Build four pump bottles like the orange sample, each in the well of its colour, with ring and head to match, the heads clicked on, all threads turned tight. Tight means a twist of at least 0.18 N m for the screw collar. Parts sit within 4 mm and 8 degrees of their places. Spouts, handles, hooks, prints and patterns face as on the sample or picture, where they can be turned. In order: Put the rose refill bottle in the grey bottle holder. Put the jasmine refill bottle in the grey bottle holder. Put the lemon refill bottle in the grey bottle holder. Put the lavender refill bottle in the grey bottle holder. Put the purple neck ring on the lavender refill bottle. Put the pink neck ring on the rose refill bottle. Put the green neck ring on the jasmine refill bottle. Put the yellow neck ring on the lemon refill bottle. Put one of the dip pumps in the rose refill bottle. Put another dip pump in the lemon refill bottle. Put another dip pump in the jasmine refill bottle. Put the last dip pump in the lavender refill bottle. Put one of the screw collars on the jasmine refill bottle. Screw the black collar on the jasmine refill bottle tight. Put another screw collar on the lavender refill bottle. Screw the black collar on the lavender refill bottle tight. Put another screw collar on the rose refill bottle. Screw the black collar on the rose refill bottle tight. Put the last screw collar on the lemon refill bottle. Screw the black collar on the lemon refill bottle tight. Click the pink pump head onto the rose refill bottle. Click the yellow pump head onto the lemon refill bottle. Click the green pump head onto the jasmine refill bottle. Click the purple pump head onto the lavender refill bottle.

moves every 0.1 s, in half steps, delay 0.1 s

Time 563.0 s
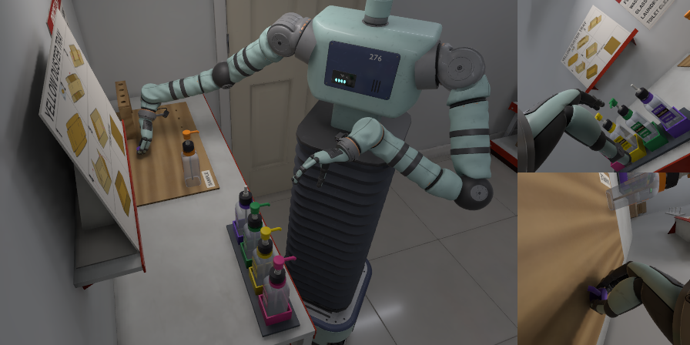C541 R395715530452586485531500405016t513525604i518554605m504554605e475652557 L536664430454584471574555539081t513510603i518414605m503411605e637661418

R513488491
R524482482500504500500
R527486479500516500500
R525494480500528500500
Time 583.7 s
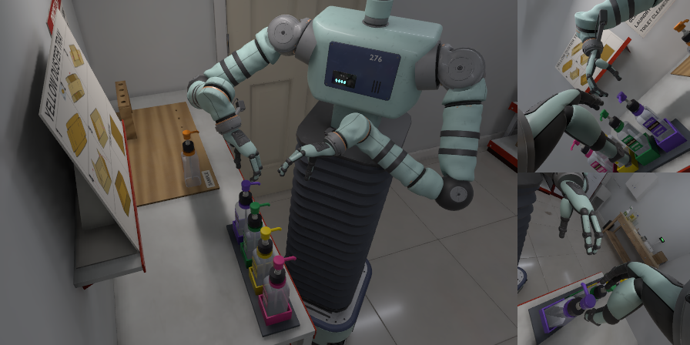C541 R496656434498600498568500426055t512506605i518573605m504573605e460642513 L528664437452583473575555537081t513510603i518411604m504410605e627664421

R518444532
R515460527
R510478515
hold
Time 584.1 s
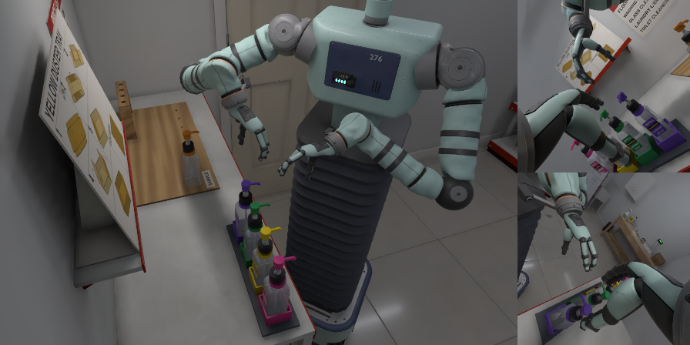C541 R500644440498600498568500426070t512498604i518581605m504580605e455634514 L528664437452583473575555536081t513510603i518411604m504410605e627664421

hold
hold
R496510490500508500500t500503500i500496500m500497500
R493524480498518501500t500509500i500491500m500491500
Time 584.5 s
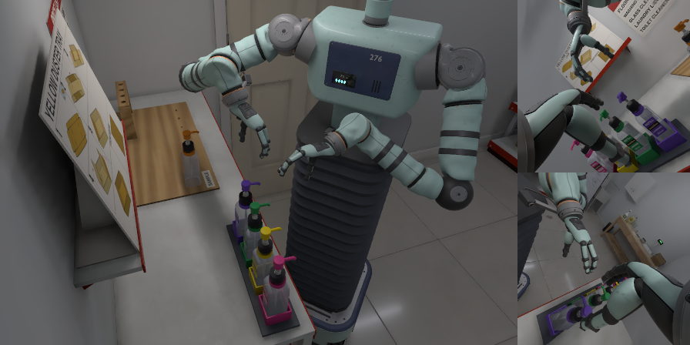C541 R500643441499600498568500426070t512498604i518581605m504580605e455633515 L528664437452583473575555537081t513510603i518411604m504410605e627664421

R489534472500524503500t500512500i500487500m500488500
R487542467501528502500t500512500i500487500m500488500
R488550468500528500500t500511500i500488500m500488500e523542496
R490554477498522501500t500509500i500495500m500495500e527548503
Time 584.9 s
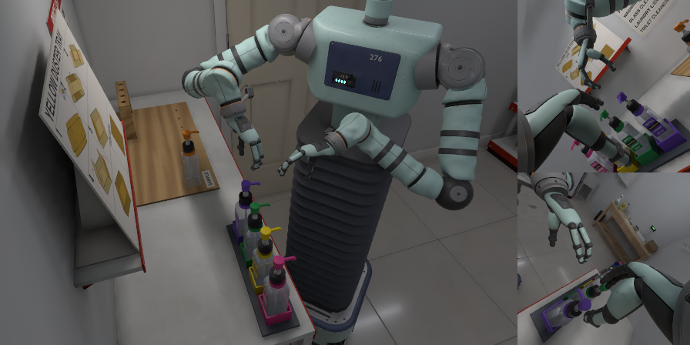C541 R497651435498600499554500416048t512508605i518569605m504570605e457638513 L528664437452583473575555537081t513510603i518411604m504410605e627664421

R495548488498512501500t500503500i500495500m500495500
R502536496t500503500i500498500m500497500
R503528500t500501500m500499500
R501524502t501510498i500494499m500497499
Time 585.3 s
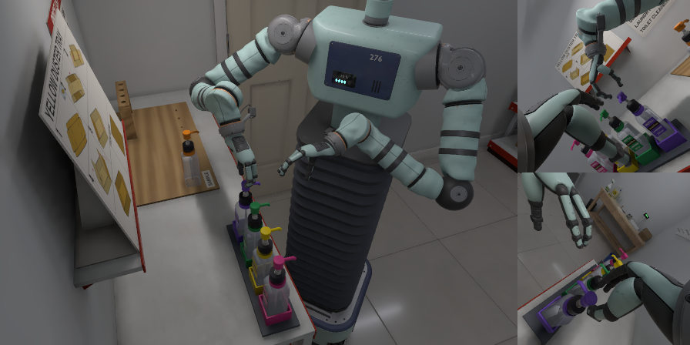C541 R495662431498600499545500411034t512515605i518561605m504562605e462646515 L528664437452583473575555537081t513510603i518411604m504410605e627664421

R501520502t500501500i500499500m499500500
R503516500t501509498i500494499m500496499
R503510500t500497501i500503501m500500501
hold
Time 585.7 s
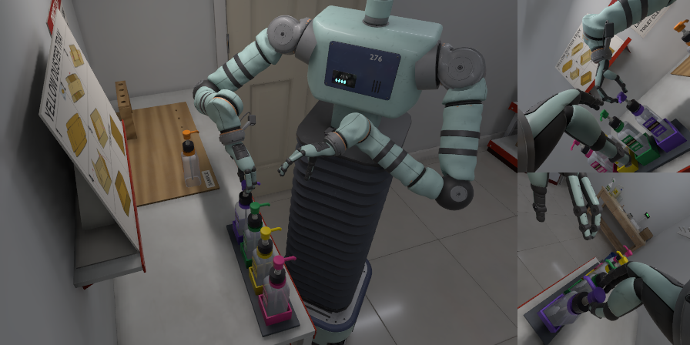C541 R495668431498600499545500411027t513520604i518558605m503561605e464649516 L528664437452583473575555537081t513510603i518411604m504410605e627664421

hold
hold
Rt500506500i500494500m500495500
Rt500506500
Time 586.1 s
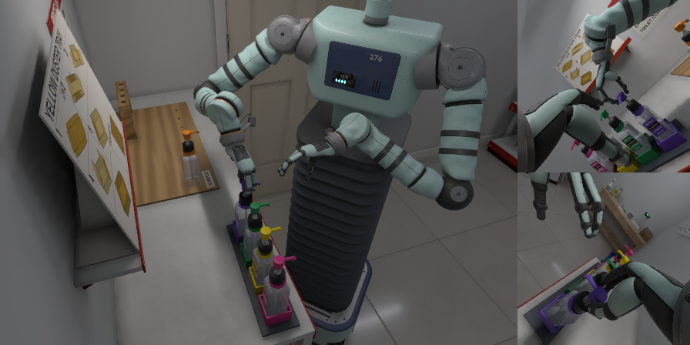C541 R495668431498600499545500411030t513518605i518561606m504560605e464650516 L528664437452583473575555537081t513510603i518411604m504410605e627664421

Rt500506500i500493500m500494500
Rt500505500i500493500m500494500
Rt500500499i500498500m500494500
Ri500499499m500494499
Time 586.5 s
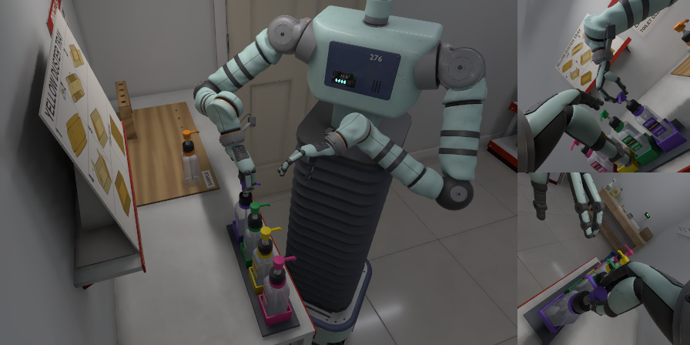C541 R495668431498600499545500411018t513523605i518554606m504553606e464650516 L528664437452583473575555537081t513510603i518411604m504410605e627664421

Rm500494500
Rt500501500i500497499m500499500
Rt501511498i499491498m500498499
Rt501520494i499486496m500496497
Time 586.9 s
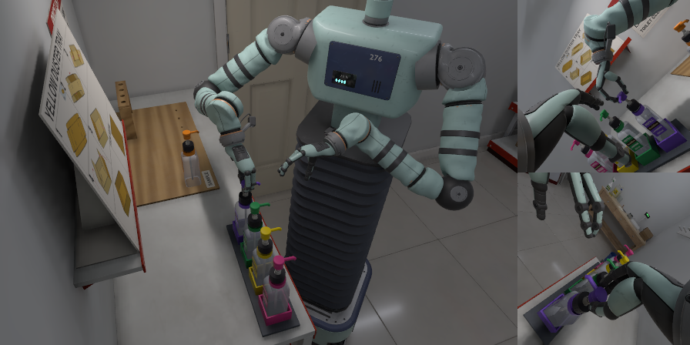C541 R495668431498600499545500411018t513521604i518553605m504549606e464650516 L528664437452583473575555537081t513510603i518411604m504410605e627664421

Rt502526491i499483494m500493496
Rt502522493i499485495m500494497
Rt502516495i499488496m500496498
hold
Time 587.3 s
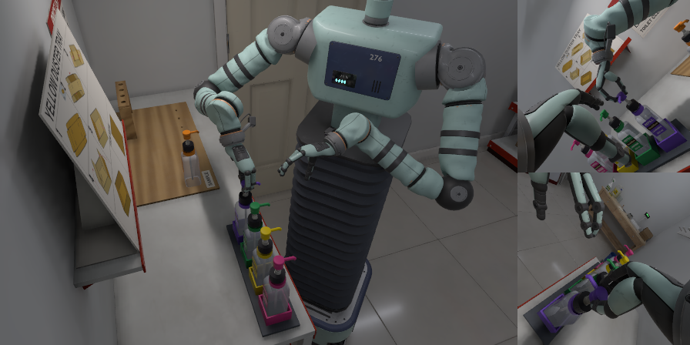C541 R495668431498600499545500411014t513524604i518552606m503549605e464650516 L528664437452583473575555537081t513510603i518411604m504410605e627664421

hold
hold
R503496500500496500500
R503496500500486500500
R501496502500478500500
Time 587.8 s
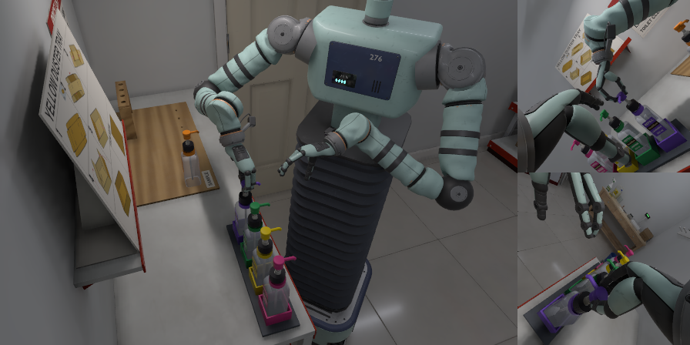C541 R495668431498600499546500411014t513524604i518552606m503549605e464649516 L528664437452583473575555537081t513510603i518411604m504410605e627664421

R503496503500476500500
R503496503500476500500e502500490
R503498500500476500500
R503498500500482500500t499516495i499487495m501497499
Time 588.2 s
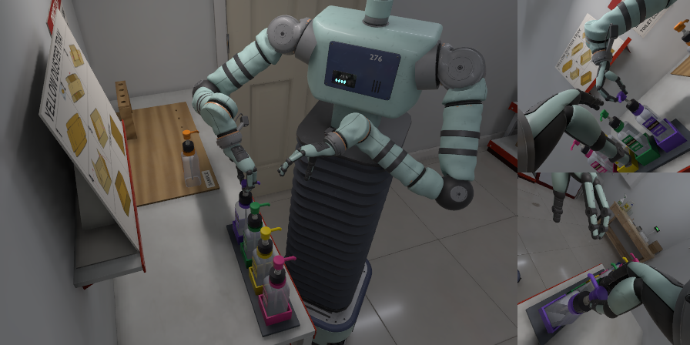C541 R495668431498600498561500421014t514524604i518553606m503549605e464649515 L528664437452583473575555537081t513510603i518411604m504410605e627664421

hold
Rt498517494i500486495
R504496502498498501500t498520493i500484494m500496498
Rt499522492i500483494m500495498
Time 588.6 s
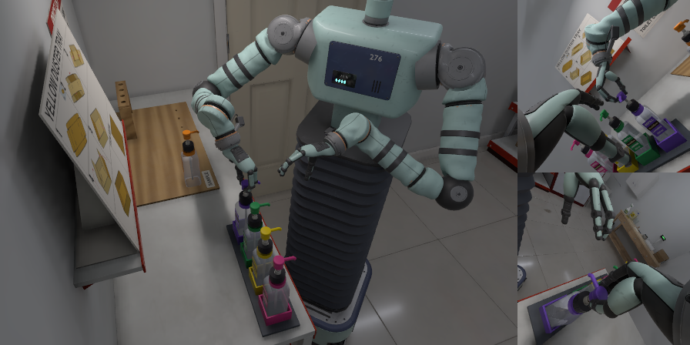C541 R495668431499600498567500426014t515524604i517553606m504549605e464648514 L528664437452583473575555537081t513510603i518411604m504410605e627664421

Rt499523491i499483493m500494497
R501496502t500520493i498484494
Rt500509498i498493498m500498499
Rt501500500i499500500m500501500
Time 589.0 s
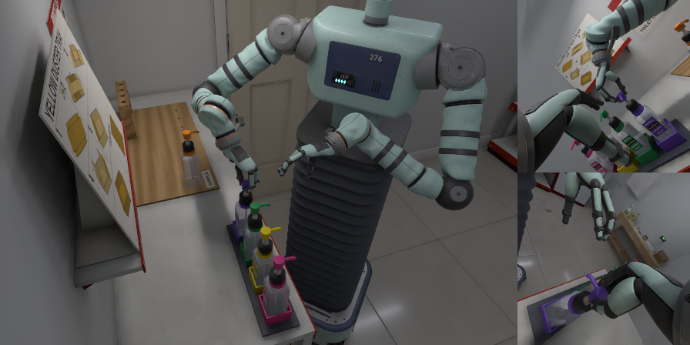C541 R495668431498600497568499426013t513525604i519552606m503549605e464649514 L528664437452583473575555537081t513510603i518411604m504410605e627664421

Rt501499500i501501500
Rt501498500i501502500m500502500
Rt500498500i500502500m500502500
Rt500497500i500504500m500504500
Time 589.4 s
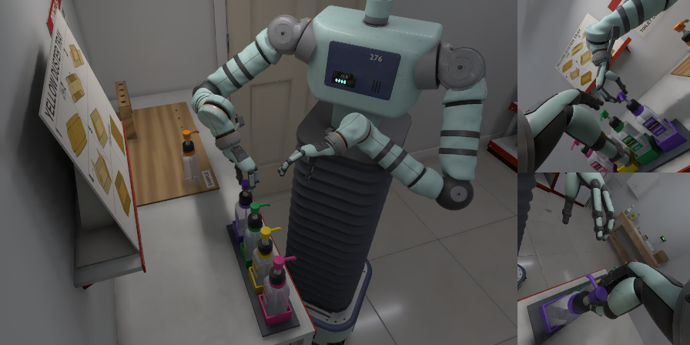C541 R495668431498600497568499426018t513522604i519555606m503551605e464648514 L528664437452583473575555537081t513510603i518411604m504410605e627664421

Rt500494500i499507499m500509500
Rt500496500i499505499
Rt500498500
hold
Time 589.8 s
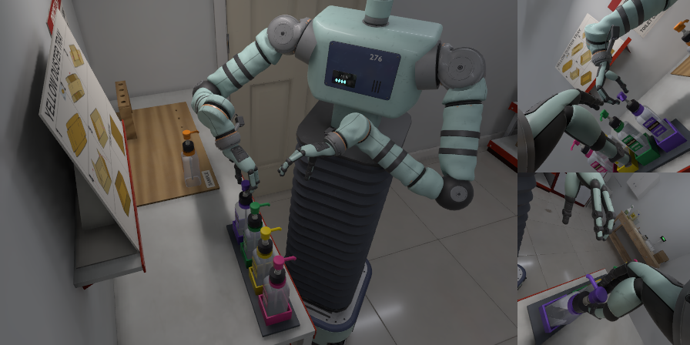C541 R495668431498600497568499426030t513517604i518560605m503559605e464648514 L528664437452583473575555537081t513510603i518411604m504410605e627664421

hold
R504476502i500501500m501501500
R504454505t500494500i500506500m501507500
R508438512t500488500i500512500m500512500
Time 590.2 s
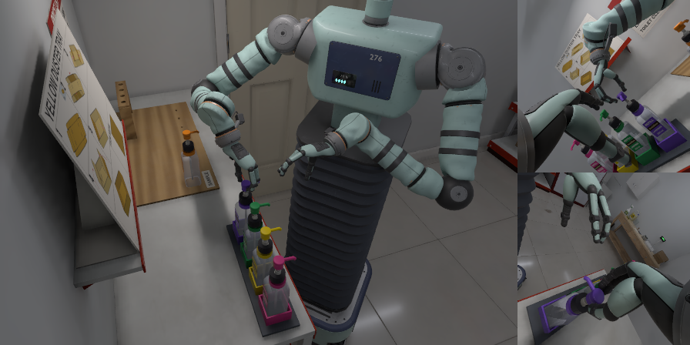C541 R495665431498600497568499426031t513518604i518561605m503561605e463647514 L528664437452583473575555537081t513510603i518411604m504410605e627664421

R511428519t500483500i500516500m500517500
R518428530t500485500i500515500m500515500e476456500
R522434537t500490500e478460506
R518446532e482466507
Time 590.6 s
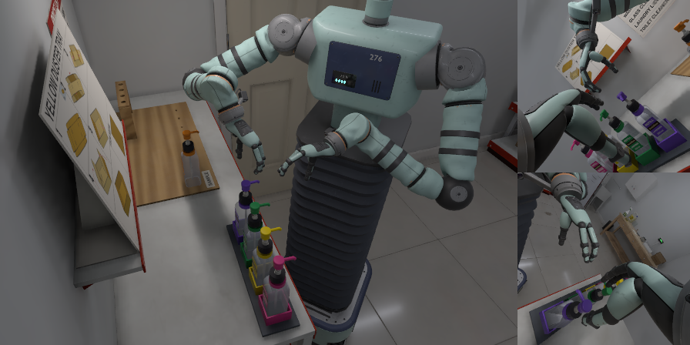C541 R498650436498600497568499426064t513501605i518578605m504578605e457638513 L528664437452583473575555537081t513510603i518411604m504410605e627664421

R514458525502500499500e487470503
R509476513e493482501
Re499496498
hold
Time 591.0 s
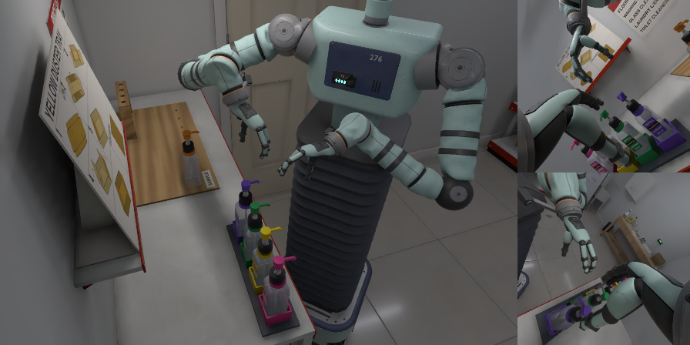C541 R500643440498600498568500426070t513498605i518581605m504581605e454632515 L528664437452583473575555536081t513510603i518411604m504410605e627664421

hold
R497516487500506500500t500502500i500496500m500497500
R490536474500512500500t500508500i500491500m500492500
R487554467500518500500t500511500i500487500m500488500
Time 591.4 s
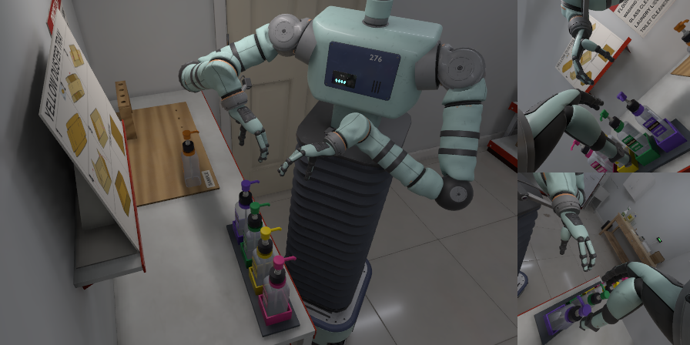C541 R499646438499600498565499424068t513499605i518579605m504579605e455633514 L528664437452583473575555536081t513510603i518411604m504410605e627664421

R483564465500520500500t500511500i500487500m500488500e526550496
R489562475500514503500t500510500i500488500m500488500e527548500
R497554487t500510500i500495500m500495500
R500540497t500508500i500495500m500495500
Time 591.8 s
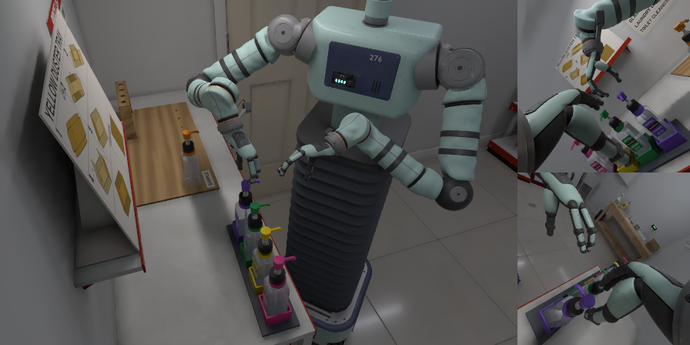C541 R496660432498600499556500417041t513511605i518564605m504565605e460642513 L528664437452583473575555537081t513510603i518411604m504410605e627664421

R501528502t500503500i500498500m500496500
R504522502t500499500i500499500m500499500
R503520500t500506498i500495499m500497499
R501512502t500502500i500499500m500499500
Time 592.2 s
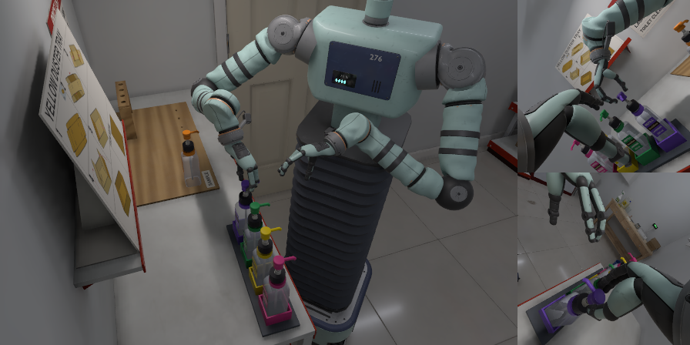C541 R496667431498600499556500417033t513516605i518561605m504562605e463647515 L528664437452583473575555537081t513510603i518411604m504410605e627664421

R501502502500500500500t500507499i500496500m500497500
Rt500499500i500502500m500500501
Ri500502500
Rt500501500i500498500m500497500
Rt500503500m500494499
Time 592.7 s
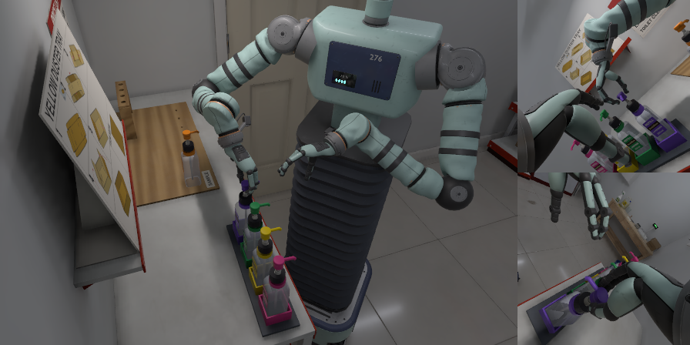C541 R496668431498600499556500417029t513519604i518560605m504560606e463648516 L528664437452583473575555537081t513510603i518411604m504410605e627664421

hold
Rt500503500i500496500m500495500
Rt500503500i500496500m500496500
Ri500496500m500496500
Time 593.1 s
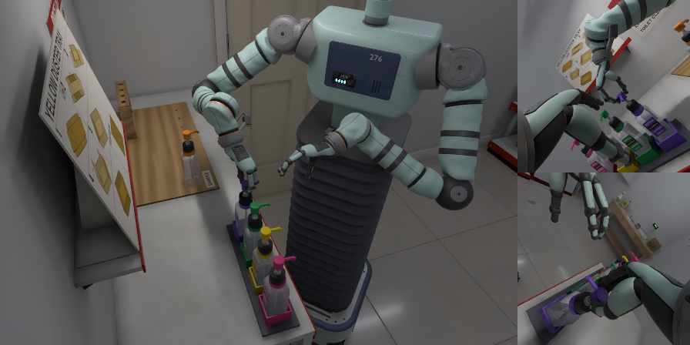C541 R496668431498600499556500417020t513522604i518556605m504554605e463648516 L528664437452583473575555537081t513510603i518411604m504410605e627664421

Rt500498500i500499500m500495500
Rt500507498i500496499m500498499
Rt501517495i500490497m500496498
Rt502522493i499488496m500496497
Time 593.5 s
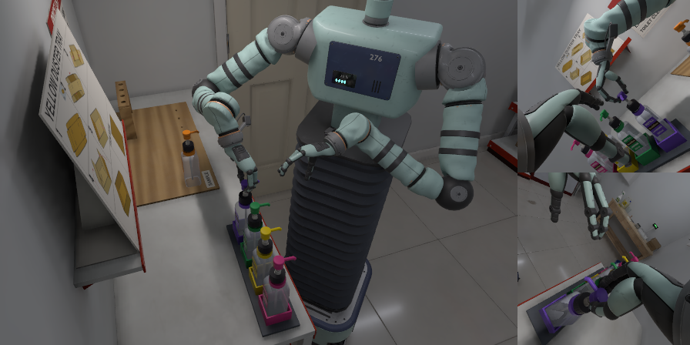C541 R496668431498600499556500417018t513522604i518553605m504552605e463648516 L528664437452583473575555537081t513510603i518411604m504410605e627664421

Rt501516496i499491497m500496498
Rt501515496i499489497m500494498
Ri500489496
hold
